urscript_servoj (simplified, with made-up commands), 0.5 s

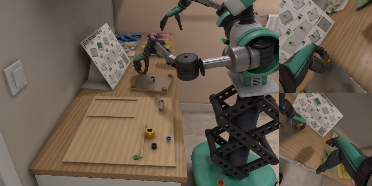R joints 75 99 -35 131 -88 81 -143, 400 -328 239, 0 0 -100, 100 0 0, 96, tips 15 -12 123, 21 106 124, 4 106 125, -13 107 122, -28 104 102. L joints 89 10 -84 79 57 -62 40, 571 -124 35, -1 0 -100, -83 56 1, 23, tips 16 -29 124, 24 -67 125, 6 -67 125, -10 -40 59, -22 -41 54. Torso joints 210. Base. Camera 446 1185 625, 10 -87 -49, -100 -10 -3
right: servoj([1.3100, 1.7233, -0.6024, 2.2916, -1.5318, 1.4089, -2.5021])
right: rq_move(0)
right: set_thumb([0.015, -0.012, 0.123])
right: set_index([0.021, 0.106, 0.124])
right: set_middle([0.004, 0.106, 0.125])
right: set_ring([-0.013, 0.107, 0.122])
right: set_little([-0.028, 0.104, 0.102])
left: servoj([1.5532, 0.1710, -1.4641, 1.3760, 0.9940, -1.0849, 0.6900])
left: rq_move(193)
left: set_thumb([0.016, -0.029, 0.124])
left: set_index([0.024, -0.067, 0.125])
left: set_middle([0.006, -0.067, 0.125])
left: set_ring([-0.010, -0.040, 0.059])
left: set_little([-0.022, -0.041, 0.054])
set_torso([0.210])
set_base([0.000, 0.000, 0.0000])

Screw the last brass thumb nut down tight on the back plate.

right: servoj([1.3079, 1.7239, -0.6053, 2.2933, -1.5345, 1.4058, -2.5009])
left: servoj([1.5871, -0.1533, -1.5152, 1.0952, 0.7666, -1.6375, 1.6715])
left: rq_move(209)
left: set_thumb([0.015, -0.031, 0.125])
left: set_index([0.024, -0.063, 0.125])
left: set_middle([0.007, -0.063, 0.126])
left: set_ring([-0.010, -0.040, 0.066])
left: set_little([-0.022, -0.039, 0.060])
set_torso([0.211])
set_base([0.000, 0.000, 0.0002])
